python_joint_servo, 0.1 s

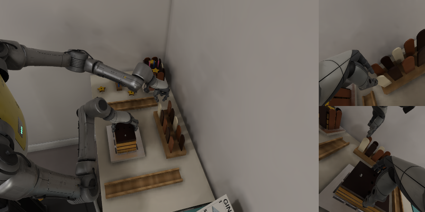R joints 25 5 -59 104 -14 -102 73, 518 39 132, 2 -1 -100, 98 -20 2, 93, tips 10 -4 134, 25 104 135, 7 105 135, -11 105 132. L joints 50 30 -54 82 31 -64 47, 763 110 172, 0 0 -100, -98 20 0, 9, tips 16 -33 134, 16 -68 136, 7 -47 80, -11 -44 72. Torso joints 928. Base. Camera 314 -623 1105, 34 56 -75, 90 -44 8
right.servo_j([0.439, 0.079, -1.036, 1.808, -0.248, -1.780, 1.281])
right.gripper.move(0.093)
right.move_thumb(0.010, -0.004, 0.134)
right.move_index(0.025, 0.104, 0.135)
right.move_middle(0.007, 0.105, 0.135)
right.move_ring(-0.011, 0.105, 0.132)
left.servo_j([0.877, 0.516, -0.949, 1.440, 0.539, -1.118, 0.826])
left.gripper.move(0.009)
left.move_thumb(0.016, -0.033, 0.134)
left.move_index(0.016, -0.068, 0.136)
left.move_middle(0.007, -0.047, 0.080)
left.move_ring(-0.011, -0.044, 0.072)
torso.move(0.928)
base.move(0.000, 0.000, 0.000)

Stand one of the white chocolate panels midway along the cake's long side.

right.servo_j([0.429, 0.083, -1.043, 1.793, -0.254, -1.759, 1.289])
right.gripper.move(0.078)
right.move_thumb(0.010, 0.033, 0.134)
right.move_index(0.024, 0.083, 0.137)
right.move_middle(0.006, 0.095, 0.135)
right.move_ring(-0.011, 0.099, 0.132)
left.servo_j([0.864, 0.505, -0.963, 1.413, 0.523, -1.088, 0.830])
left.move_thumb(0.016, -0.034, 0.135)
